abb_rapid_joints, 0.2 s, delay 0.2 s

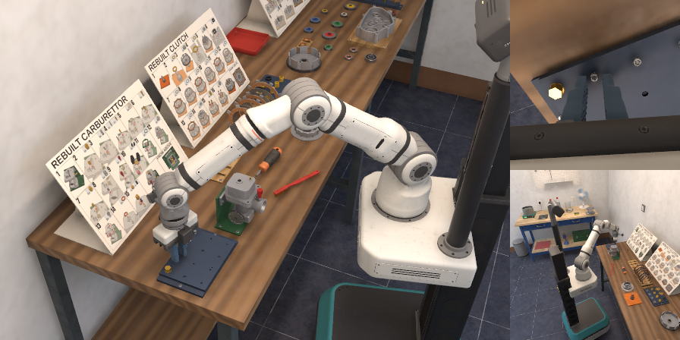R joints -27 47 77 0 56 60, 633 295 885, 0 0 -100, -55 -84 0, 17. Torso joints 464. Base. Camera 287 1340 2119, 11 -75 -66, -99 -14 0
MoveAbsJ [-27.2,46.5,77.1,0.2,56.5,60.3], vmax, fine, tool0;
g_MoveTo 16.6;
Set_torso [464.2];
Set_base [0.0,0.0,0.0];

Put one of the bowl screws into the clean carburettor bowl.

MoveAbsJ [-27.2,46.6,77.1,0.2,56.5,60.3], vmax, fine, tool0;
g_MoveTo 10.6;
Set_base [0.2,0.0,0.0];
